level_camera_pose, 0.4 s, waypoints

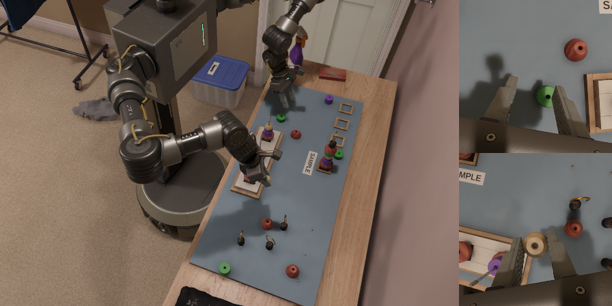R 118 1047 666, 42 91 3, 7 0 -100, 29. L 240 1130 1087, 34 91 -25, -59 0 -81, 44. Camera 1236, 0 81 59, 100 0 0
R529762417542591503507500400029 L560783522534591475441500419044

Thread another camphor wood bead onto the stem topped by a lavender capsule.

R514756438542591503507500400022 L597789538534591475441500419044
